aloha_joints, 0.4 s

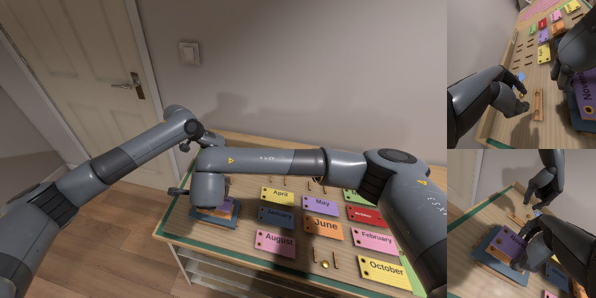R joints 70 33 -75 106 -141 92 -81, 467 40 89, -2 1 -100, 98 -22 -2, 54, tips 17 10 123, 27 81 124, 6 80 124, -13 42 56. L joints 50 41 -46 94 78 -66 -25, 602 44 122, 0 0 -100, -28 96 0, 7, tips 17 -29 123, 25 -63 125, 6 -44 75, -13 -40 67. Torso joints 683. Base. Camera 133 3 623, 73 2 -68, 3 -100 0
[0.865, 0.708, -0.794, 1.640, 1.369, -1.147, -0.430, 0.08, 0.017, -0.029, 0.123, 0.025, -0.063, 0.125, 0.006, -0.044, 0.075, -0.013, -0.040, 0.067, 1.224, 0.573, -1.308, 1.850, -2.455, 1.606, -1.412, 0.56, 0.017, 0.010, 0.123, 0.027, 0.081, 0.124, 0.006, 0.080, 0.124, -0.013, 0.042, 0.056, 0.683, 0.000, 0.000, 0.000]

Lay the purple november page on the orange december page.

[0.865, 0.709, -0.794, 1.640, 1.369, -1.147, -0.430, 0.08, 0.017, -0.029, 0.123, 0.025, -0.063, 0.125, 0.006, -0.044, 0.074, -0.013, -0.040, 0.066, 1.210, 0.574, -1.331, 1.842, -2.476, 1.571, -1.419, 0.40, 0.017, 0.021, 0.123, 0.027, 0.076, 0.124, 0.006, 0.074, 0.123, -0.013, 0.042, 0.056, 0.683, 0.000, 0.000, 0.000]
